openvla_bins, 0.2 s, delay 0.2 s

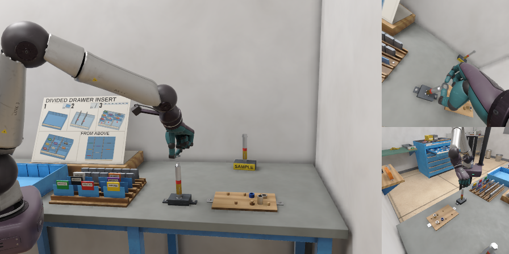R -45 97 1047, 4 98 22, 32 -22 92, 10, tips 17 28 108, 18 61 108, 6 45 63, -10 43 56, -22 42 51. Base. Camera 473, -4 -98 -21

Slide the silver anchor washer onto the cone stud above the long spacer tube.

128 134 129 128 128 128 0 128 128 128 128 128 128 128 128 128 128 128 128 128 128 128 128 128 128
